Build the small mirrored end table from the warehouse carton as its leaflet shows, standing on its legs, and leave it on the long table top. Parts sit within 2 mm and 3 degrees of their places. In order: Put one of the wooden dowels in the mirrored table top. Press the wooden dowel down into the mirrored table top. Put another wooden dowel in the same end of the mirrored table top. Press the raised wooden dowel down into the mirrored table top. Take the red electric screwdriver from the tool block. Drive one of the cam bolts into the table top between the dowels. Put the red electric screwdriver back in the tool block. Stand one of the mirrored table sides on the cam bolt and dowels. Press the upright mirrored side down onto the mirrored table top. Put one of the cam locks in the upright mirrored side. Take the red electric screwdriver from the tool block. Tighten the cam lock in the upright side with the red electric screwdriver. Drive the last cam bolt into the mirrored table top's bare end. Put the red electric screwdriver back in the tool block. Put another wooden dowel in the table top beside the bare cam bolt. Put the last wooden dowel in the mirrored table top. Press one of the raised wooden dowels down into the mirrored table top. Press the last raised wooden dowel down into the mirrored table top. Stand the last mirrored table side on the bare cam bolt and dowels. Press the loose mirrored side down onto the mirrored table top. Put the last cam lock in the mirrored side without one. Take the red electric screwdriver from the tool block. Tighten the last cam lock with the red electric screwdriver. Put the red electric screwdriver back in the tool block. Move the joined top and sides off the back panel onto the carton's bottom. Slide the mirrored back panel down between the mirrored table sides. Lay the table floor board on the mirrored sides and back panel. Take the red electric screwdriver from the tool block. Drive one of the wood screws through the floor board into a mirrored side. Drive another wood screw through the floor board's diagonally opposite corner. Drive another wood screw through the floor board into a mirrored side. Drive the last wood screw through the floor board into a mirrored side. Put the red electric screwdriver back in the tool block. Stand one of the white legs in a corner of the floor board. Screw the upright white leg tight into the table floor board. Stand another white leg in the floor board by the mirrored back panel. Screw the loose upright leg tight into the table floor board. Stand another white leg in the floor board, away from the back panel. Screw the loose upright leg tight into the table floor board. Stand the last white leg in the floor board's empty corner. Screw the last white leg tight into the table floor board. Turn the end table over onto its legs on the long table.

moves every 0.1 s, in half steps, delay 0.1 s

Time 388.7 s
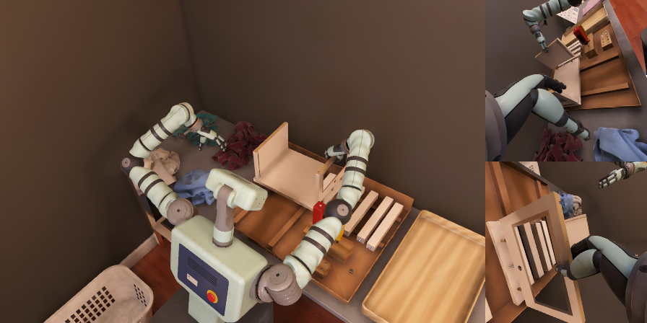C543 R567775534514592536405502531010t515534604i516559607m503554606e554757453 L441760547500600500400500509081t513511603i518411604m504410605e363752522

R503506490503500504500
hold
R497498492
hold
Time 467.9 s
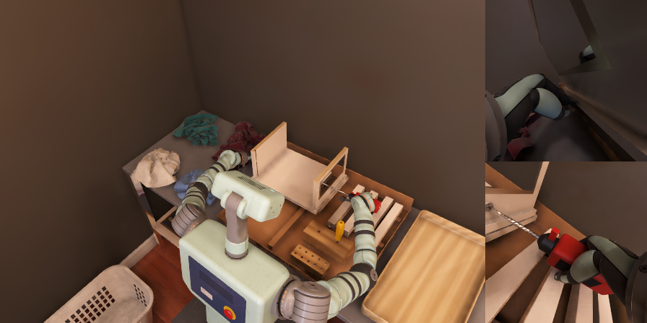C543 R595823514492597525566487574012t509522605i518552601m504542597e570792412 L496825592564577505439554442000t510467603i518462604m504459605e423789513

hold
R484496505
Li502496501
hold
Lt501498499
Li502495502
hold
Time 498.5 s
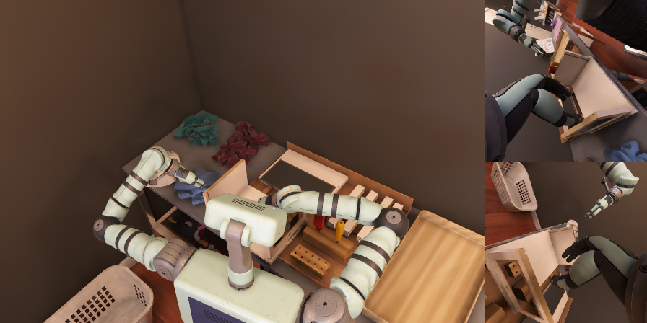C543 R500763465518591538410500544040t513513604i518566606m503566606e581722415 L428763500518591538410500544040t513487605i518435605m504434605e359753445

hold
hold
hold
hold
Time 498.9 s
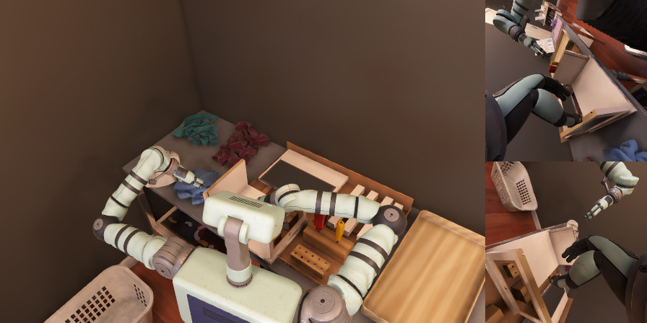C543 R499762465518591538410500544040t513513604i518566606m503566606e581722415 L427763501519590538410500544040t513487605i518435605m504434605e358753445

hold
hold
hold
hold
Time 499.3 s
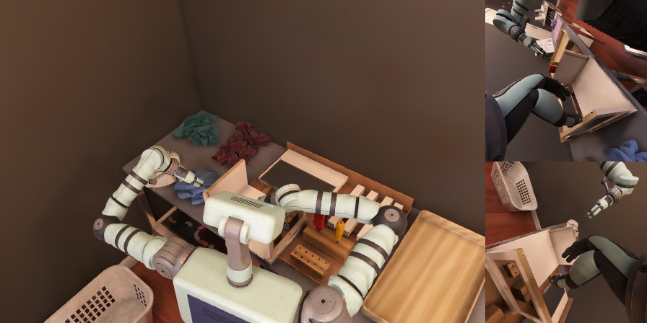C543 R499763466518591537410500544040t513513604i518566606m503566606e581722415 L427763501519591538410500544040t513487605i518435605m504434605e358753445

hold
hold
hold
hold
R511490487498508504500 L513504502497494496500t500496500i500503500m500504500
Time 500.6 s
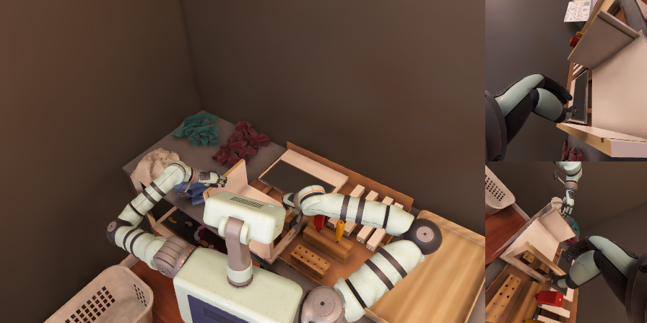C543 R519747449512598516441494581040t513513604i518566606m503566606e594708390 L450777511526589537404529499018t513473603i518444605m504442605e365767451

R565450445485544517500 L583546530491454469500i500499500e565590512
R550460458488532512500 L583546530490454471500e585602504
R531472473491522509500 L585546531490454471500e607612495
R515486487 L585548531490456471500e622608483
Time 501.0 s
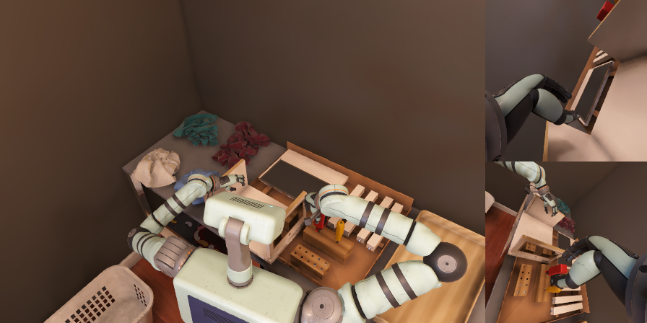C543 R532737437502600503470498595040t513513604i518566606m503566606e598704370 L468788518533586539419547465027t512480605i518441606m504440605e380786453

L583548530491460473500e631594474
R499496497498500499500 L582546532494468481500
L583548530496478489500
L584548528
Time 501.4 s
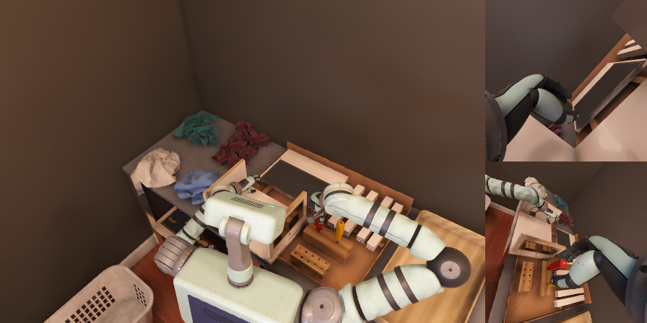C543 R534736436500600500474500597040t513513604i518566606m503566606e598703368 L487800526537583542442556441027t512480605i518441606m504440605e406805450

R499498497 L583548530501496498500
L581548531
L577548529
L561546526
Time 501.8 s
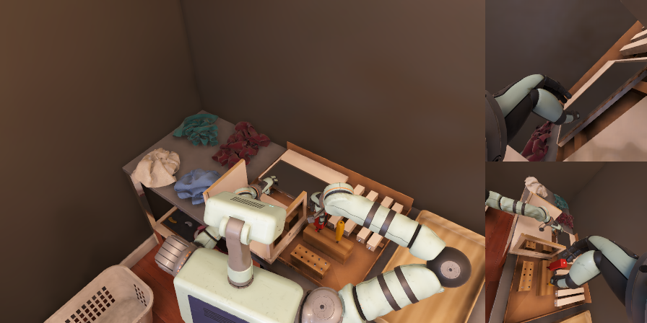C543 R534736436500600500474500597040t513513604i518566606m503566606e598703368 L505811533537582543446557438027t512480605i518441606m504440605e425807451

L544544520
L527538513
L512534508
L504524504
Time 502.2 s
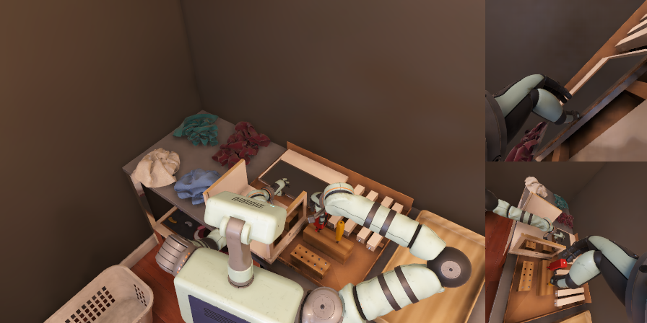C543 R534736436500600500474500597040t513513604i518566606m503566606e598703368 L516821538537582544447557438027t512480605i518441606m504440605e435805454

L501514503
L500506500
hold
hold
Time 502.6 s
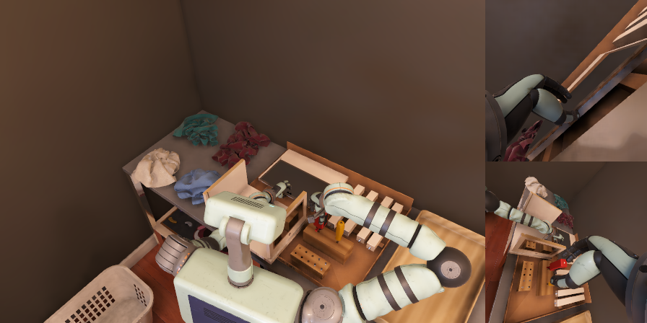C543 R534736436500600500474500597040t513513604i518566606m503566606e598703368 L517825540537582544447557438027t512480605i518441606m504440605e436804454

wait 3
L496496498
R496498498 L496496500
R496498500
hold
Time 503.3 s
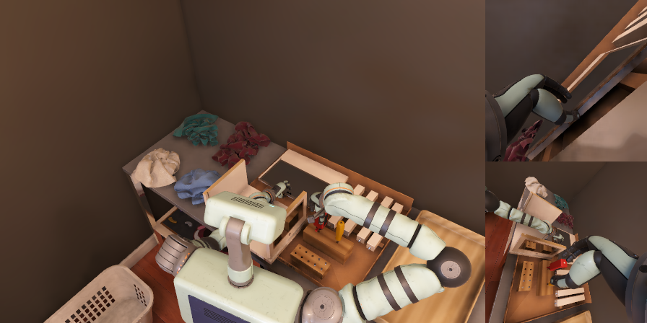C543 R534736436500600500474500597040t513513604i518566606m503566606e598703368 L517825540537582544447557438027t512480605i518441606m504440605e436804454

hold
L498496499
hold
L499502502
L501506503
L502508505
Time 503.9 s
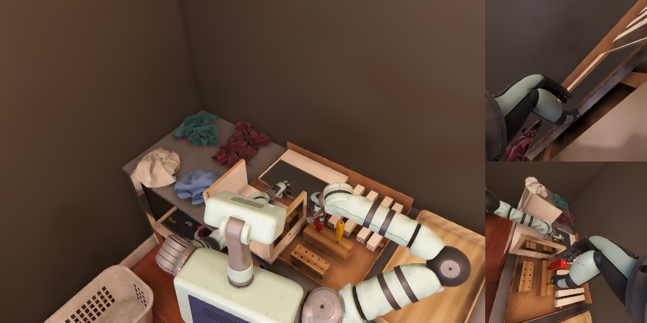C543 R534736436500600500474500597040t513513604i518566606m503566606e598703368 L517826540537582544447557438027t512480605i518441606m504440605e436804454

L505506507
L505504507
L504504504
L501504503
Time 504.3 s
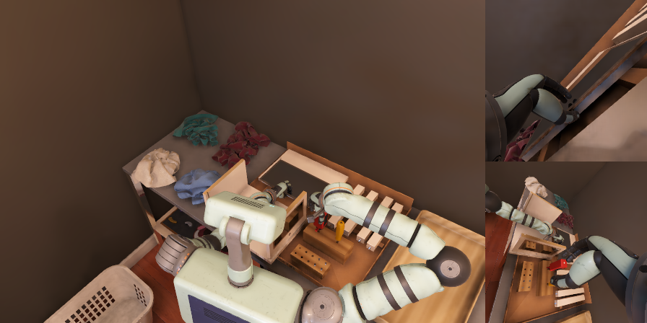C543 R534736436500600500474500597040t513513604i518566606m503566606e598703368 L518828542537582544447557438027t512480605i518441606m504440605e438803456

L500502500
hold
hold
hold
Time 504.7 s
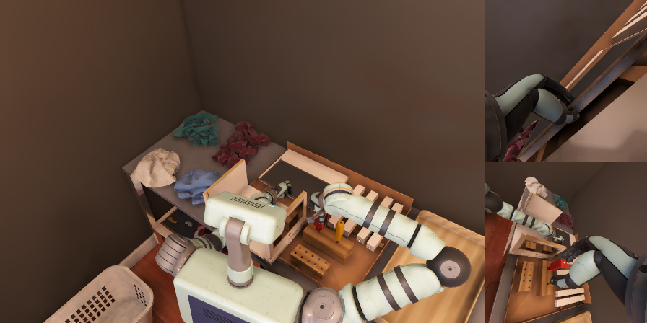C543 R534736436500600500474500597040t513513604i518566606m503566606e598703368 L518829542537582544447558438028t512480605i518440606m504440605e439802456

L498500499
L498502499
hold
L498504499m500502500
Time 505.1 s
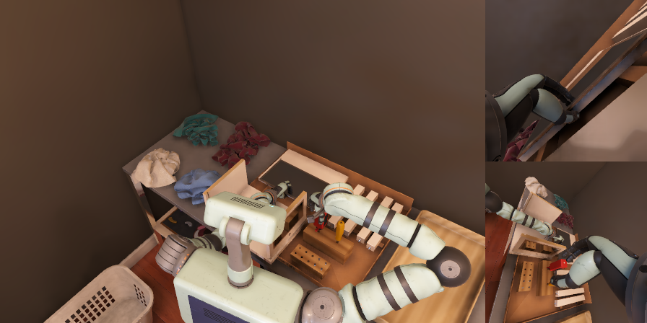C543 R534736436500600500474500597040t513513604i518566606m503566606e598703368 L518829542537582544447558438028t512480605i518440606m504439605e439802456

L496504498498500499500
L494504495
L493504492
L491502491m500505499
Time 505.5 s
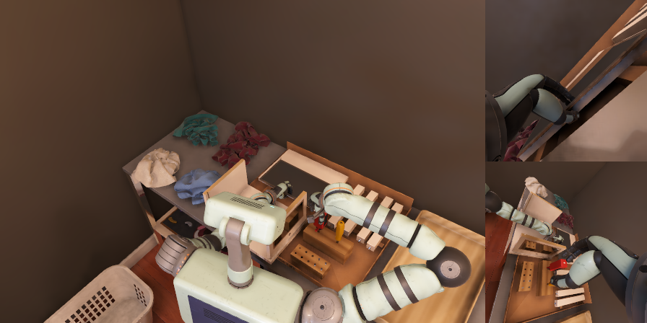C543 R534736436500600500474500597040t513513604i518566606m503566606e598703368 L518829542538581544447558438030t512481605i518440606m503437606e438803455

L491502491m500506499
L491504491i500502499m500507498
L491504491m500508498
L491504491
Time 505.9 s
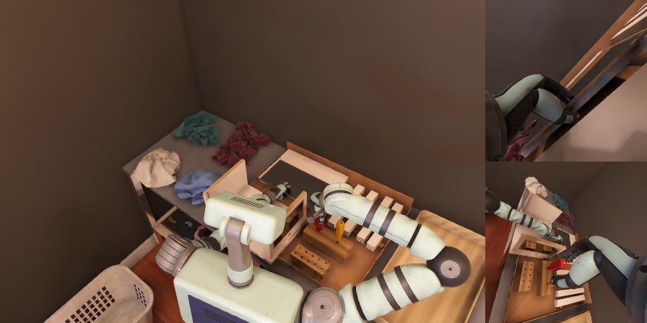C543 R534736436500600500474500597040t513513604i518566606m503566606e598703368 L517829540538581544447558438030t512481605i518439605m503437606e437804454

Lm500508498
L495504497m500509498
hold
Li500501500m500510498
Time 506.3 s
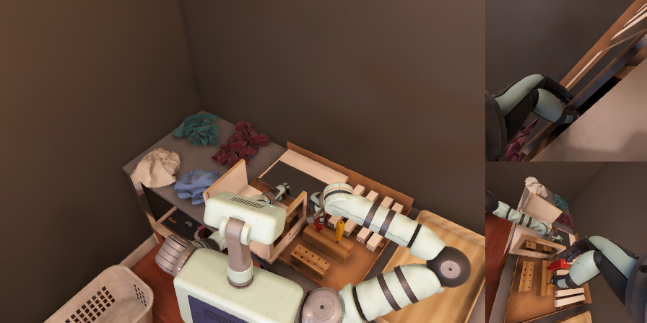C543 R534736436500600500474500597040t513513604i518566606m503566606e598703368 L516829539538581544447558438029t512481605i518440605m503438606e436805453

hold
hold
L496496498500500500500m501510497
L496494498i500501501m501511497
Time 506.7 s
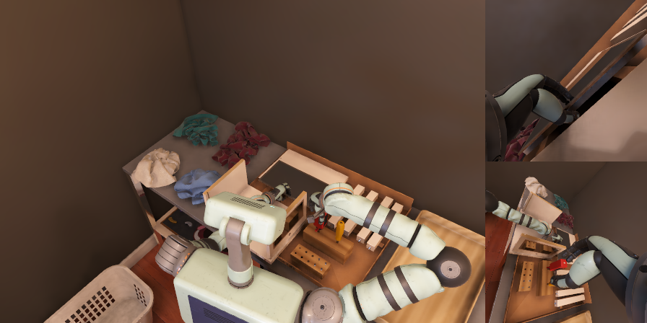C543 R534736436500600500474500597040t513513604i518566606m503566606e598703368 L516829539538581544447558438029t512481605i518441605m503438606e436805453

L501494503497498501500i500500501
L504496506496498503500
L504502506i500499500m500503499
L504508504m500499500
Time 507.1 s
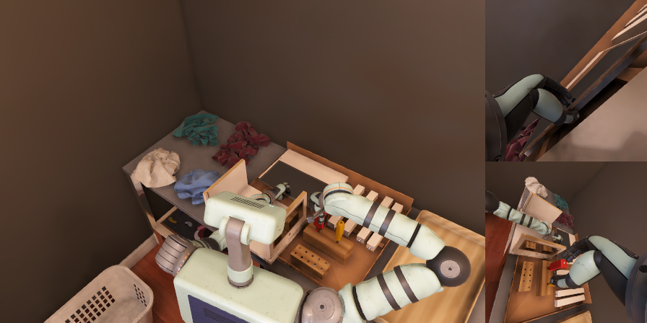C543 R534736436500600500474500597040t513513604i518566606m503566606e598703368 L517828540537582544447557437024t512481605i518441606m504447603e437804454

L503512504m500497502
L501514503m500495503
Lm500494504
Lm499494504
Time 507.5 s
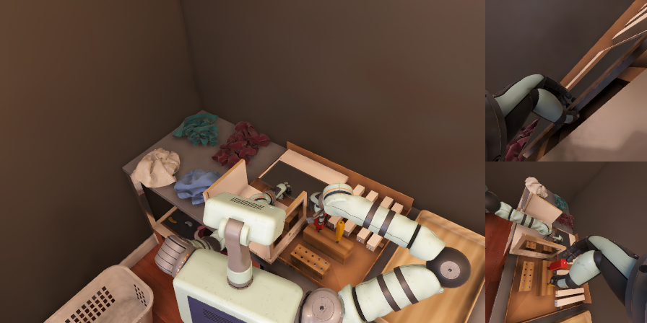C543 R534736435500600500474500597040t513513604i518566606m503566606e598703368 L517828540537582544447558438024t512481605i518440606m504447602e438803455

Lm499494504
hold
Lm500498503
hold
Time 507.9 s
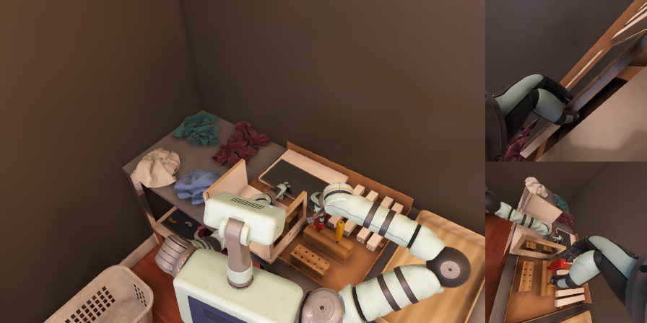C543 R534736436500600500474500597040t513513604i518566606m503566606e598703368 L517829541537582544447558438029t512480605i518440606m503438605e438803455

L498506499i500501499
L498504499i500502499m500503500
L498504499m500504500
L496504498m500505499
L494504495m501506499
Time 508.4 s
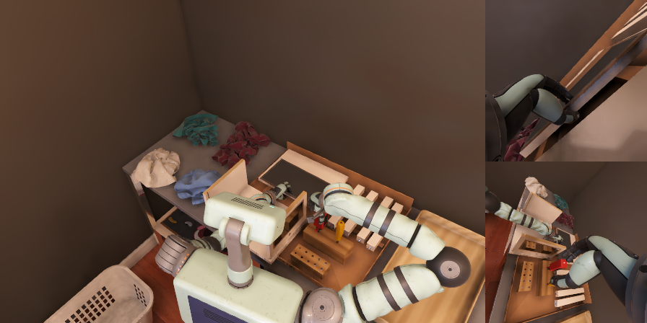C543 R534736436500600500474500597040t513513604i518566606m503566606e598703368 L517829541537582544447558438030t512481605i518440605m503436607e438804454

L491504491
L489504490i500502500m501508498
L491504491m500509498
Lm500510497
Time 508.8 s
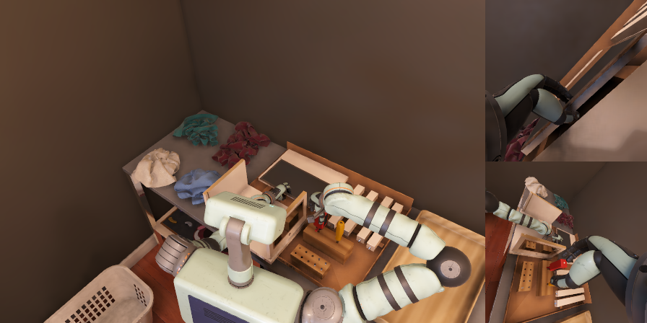C543 R534736436500600500474500597040t513513604i518566606m503566606e598703368 L516829539537582544447558438030t512481605i518440605m504436607e436805453

Li500503500m500510497
Lm500511497
Lm500510497
L498498499500500500500m500510497
Lm500510497
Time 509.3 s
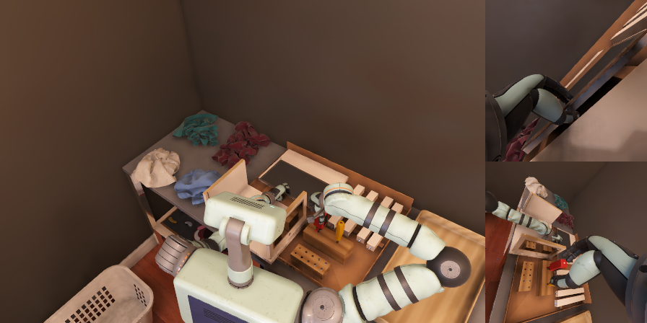C543 R534736436500600500474500597040t513513604i518566606m503566606e598703368 L516829539537582544447558438028t512481605i518441605m503439605e436805453

L496496498497498501500i500501500
L500494500497500501500i500499500m500507498
L504494504m500505499
L506496510499502502500
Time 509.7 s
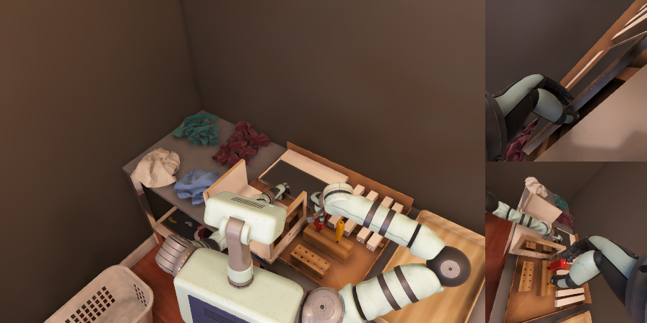C543 R534736436500600500474500597040t513513604i518566606m503566606e598703368 L516828540537582544447557437024t512481605i518441605m503447603e436804454

L506500510499504502500i500499500m500499501
L505506509m500497501
L504510506m500495502
L501512503m500495502
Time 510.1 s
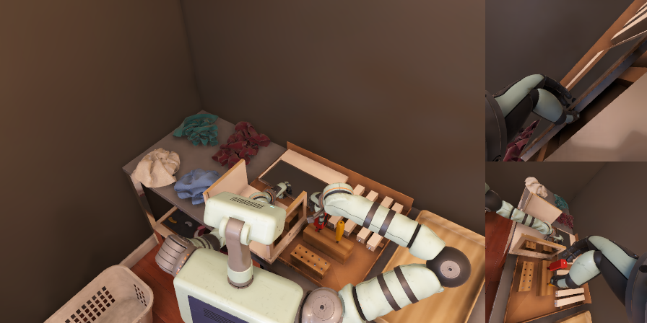C543 R534736435500600500474500597040t513513604i518566606m503566606e598703368 L518828541537582543446557438024t512481605i518441605m503446603e437802456

L500512500m500495503
Lm500495503
L501510503
Lm500497503
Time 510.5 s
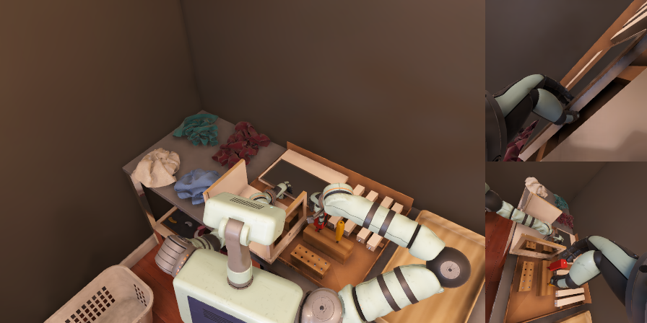C543 R534736435500600500474500597040t513513604i518566606m503566606e598703368 L518829541537582543446557438028t512480605i518440605m503440604e437802456

hold
hold
Lm500501501
hold
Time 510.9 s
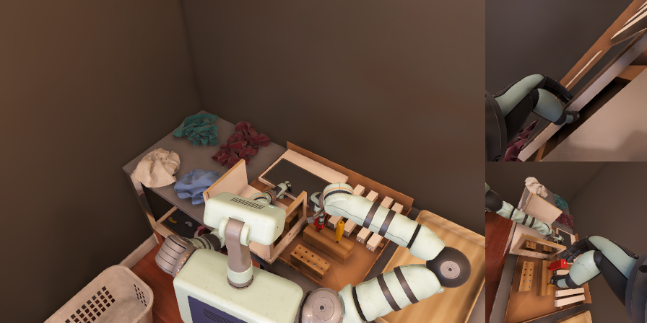C543 R534736436500600500474500597040t513513604i518566606m503566606e598703368 L518829542537582543446557438030t512481605i518439605m503436606e438802457

L498504499i500502500m501504500
L496504498m501505500
L496506496m501506500
L495506493m500507499
L491504491m500508498
L489504490i499503499m500510497
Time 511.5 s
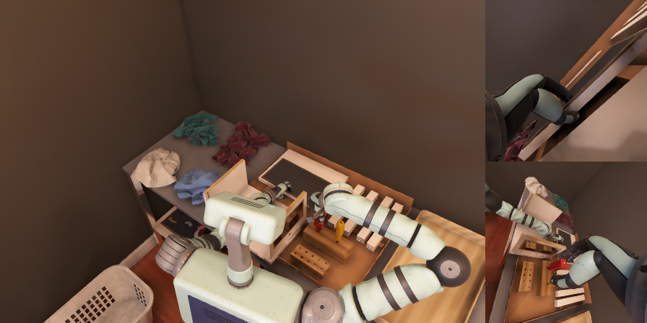C543 R534736436500600500474500597040t513513604i518566606m503566606e598703368 L518829541537582543446557438031t512481605i518439606m504435607e437803456

L489506490i499504499m500511497
L489506490m500511497
L491506491m500511497
Lm500511497
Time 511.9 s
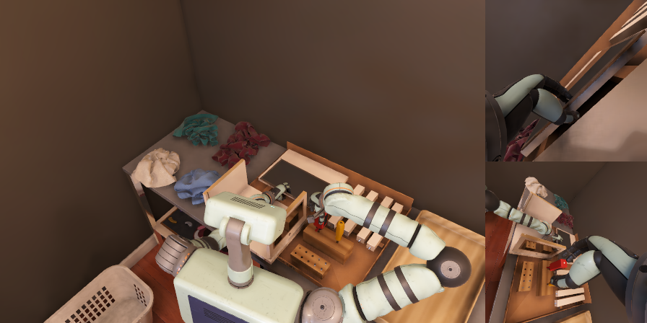C543 R534736436500600500474500597040t513513604i518566606m503566606e598703368 L516829539538582543446557439030t512481605i517440605m503437606e435804454

Li501503500m500511497
Lm500511497
Lm501511497
L498498499500500500500
L498498499498500499500
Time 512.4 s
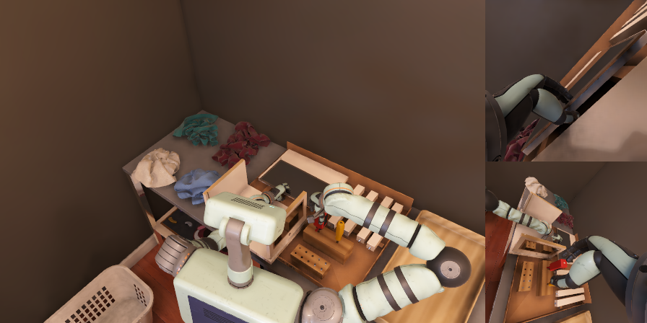C543 R534736436500600500474500597040t513513604i518566606m503566606e598703368 L516829539538582543446557439028t512481605i518441605m503439605e435804454

L498498499i500500499m500509497
L499496502497500501500i500498500m500507498
L504496506m500506498
L507500508m500503499
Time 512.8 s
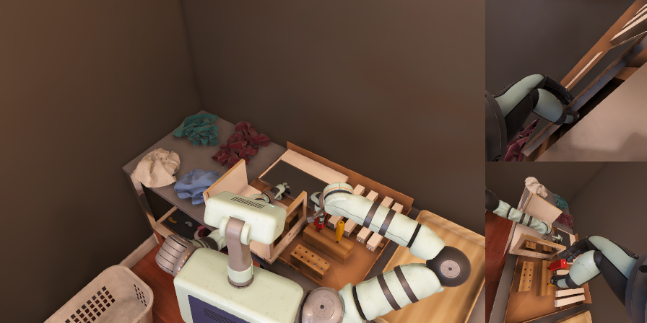C543 R534736436500600500474500597040t513513604i518566606m503566606e598703368 L516828539538582543446557438024t512481605i518442605m504446604e435804455

L509504509m500499500
L507508508m499496502
L504512506m499494503
L503514504497498501500m499494504
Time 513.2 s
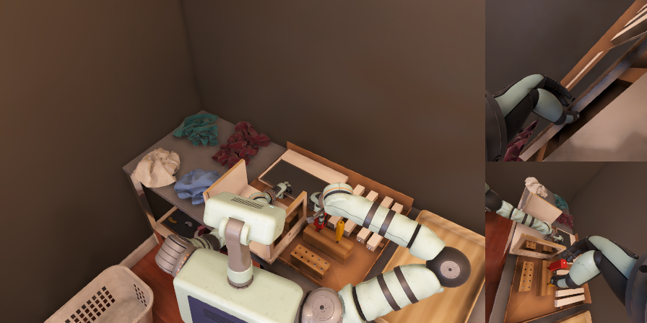C543 R534736435500600500474500597040t513513604i518566606m503566606e598703368 L518828541538582543446557438023t512481605i518441605m504448601e437802456

L501514503m500494504
R499498502 Lm500495504
Lm500496503
Lm500498503
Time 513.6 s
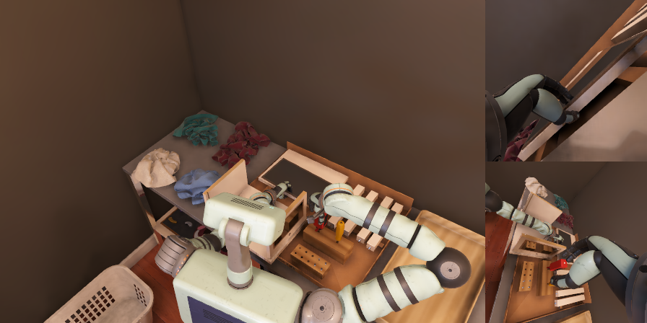C543 R534736435500600500474500597040t513513604i518566606m503566606e598703368 L518829542538582543447557438028t512480605i518440605m503439605e438802456

hold
Lm500502501
Lm500504500
Li499502500m500505500
L498506499m501506500
Lm501507499
L496506498m501508499
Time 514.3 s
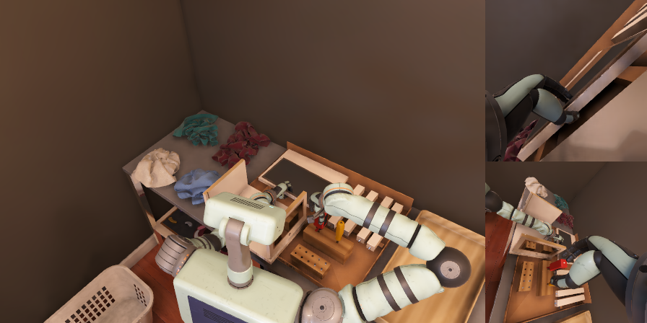C543 R534736436500600500474500597040t513513604i518566606m503566606e598703368 L518829542538582543447557438031t512481605i517439606m503436607e438802456

L496506496i500503500m501509498
L493506492
L491506491i500503499m500511497
L489506490m500512497
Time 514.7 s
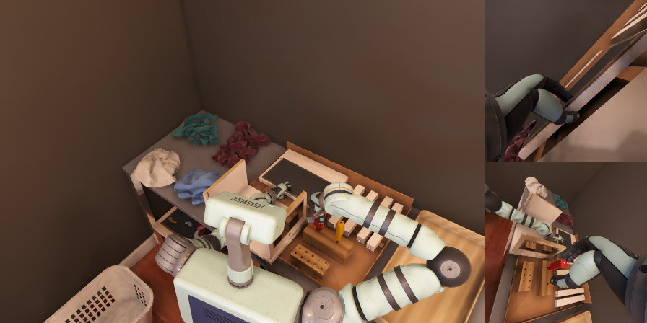C543 R534736436500600500474500597040t513513604i518566606m503566606e598703368 L518829541538582543447557438031t512481605i517439606m504436607e437803456

L489506490i500503499m500512496
L491506491i500503499m500512496
L490508493m500513496
L492508494
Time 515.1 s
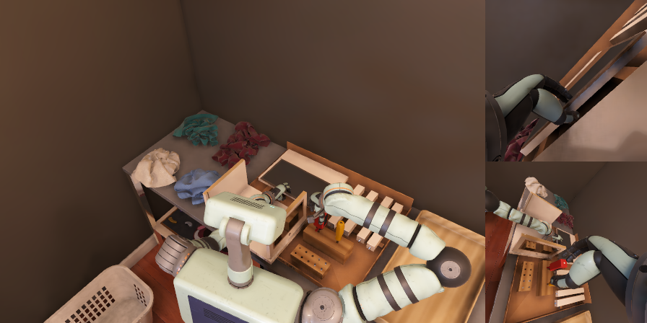C543 R534736435500600500474500597040t513513604i518566606m503566606e598703368 L516829539538582543447557438029t512481605i517441605m504438605e436804454

hold
Li501502500m500512497
hold
Li501501501
L497498501500500500500
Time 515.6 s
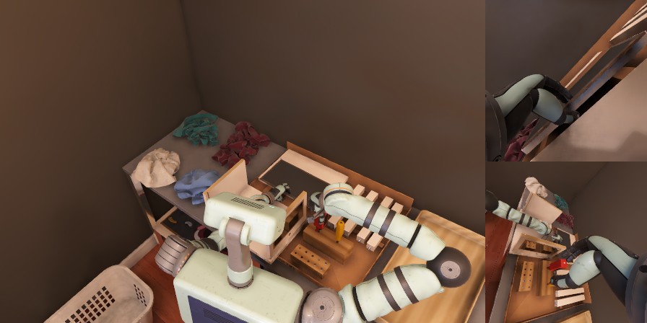C543 R534736435500600500474500597040t513513604i518566606m503566606e598703368 L516829539538582543447557438027t512481605i518442605m503440605e435805454

L496500500i500500501
L496500500497500501500i499499500
L496496498
L496494498i500499500m500506498
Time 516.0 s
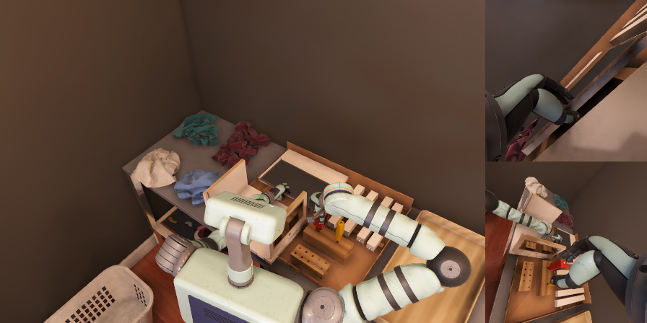C543 R534736436500600500474500597040t513513604i518566606m503566606e598703368 L516828539538582543446557438025t512481605i518442606m503444604e435805454

Li500499500
Lm500501500
Lm501499501
Lm501497502
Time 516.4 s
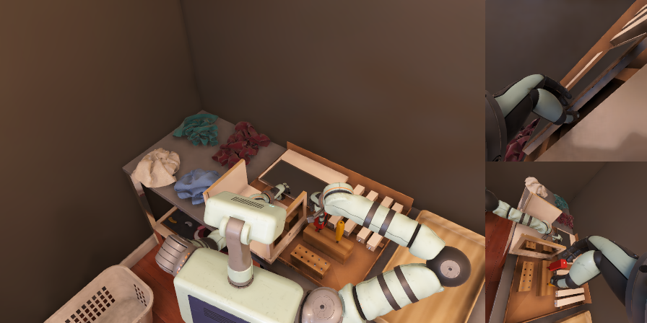C543 R534736436500600500474500597040t513513604i518566606m503566606e598703368 L516828539538582542446557438024t512481605i518441606m503448603e434805454

Lm500496502
Lm500495502
Lm500495501
Lm500496500
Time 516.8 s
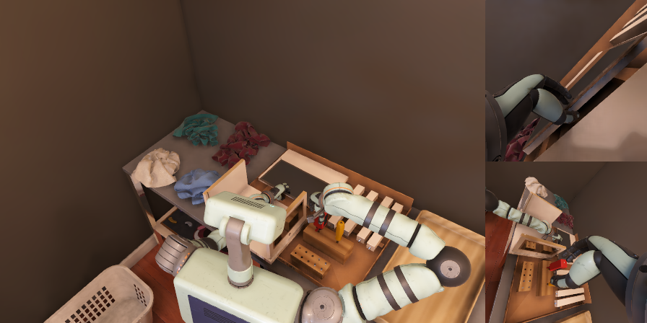C543 R534736436500600500474500597040t513513604i518566606m503566606e598703368 L516828539538582542446557438026t512481605i518441606m504443605e434805454

hold
L502496501
L505496503502500501500
L506496505
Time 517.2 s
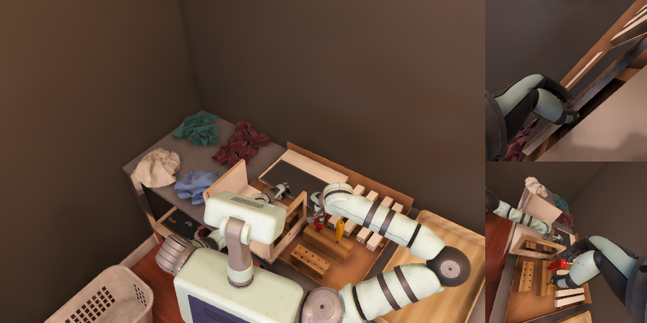C543 R534736436500600500474500597040t513513604i518566606m503566606e598703368 L516828539538582543446557438027t512480605i518441606m504440605e435804454

L508496506
L506496505
L504496504
hold
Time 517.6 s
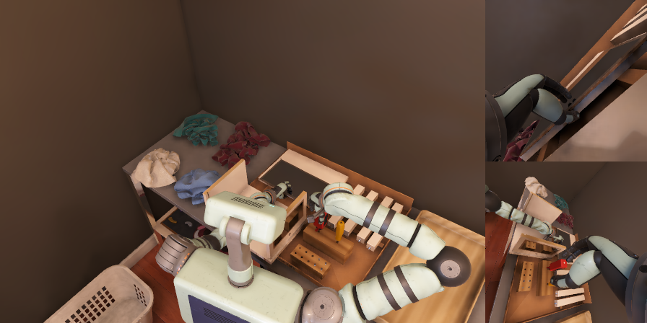C543 R534736436500600500474500597040t513513604i518566606m503566606e598703368 L518828541537582543446557438027t512480605i518441606m504440605e437803455

hold
hold
L498498499
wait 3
Lt500494500i500506500m500505500
hold
Lt500494500i500506500
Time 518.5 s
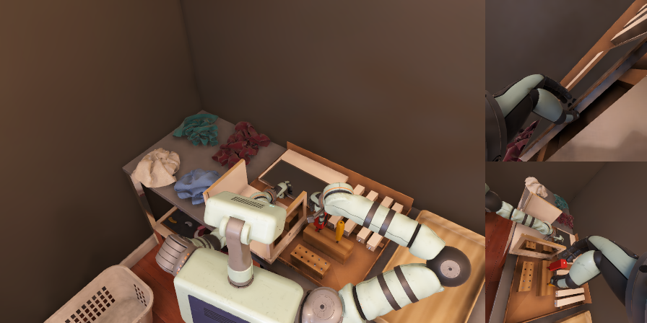C543 R534736436500600500474500597040t513513604i518566606m503566606e598703368 L518828541537582543446557438023t512478605i518443606m504442605e437803456

Li500506500m500505500
Lt501500500i500506500m500505500
Lt500498499i500502499m499500500
Lt501493498i500503498m500500499
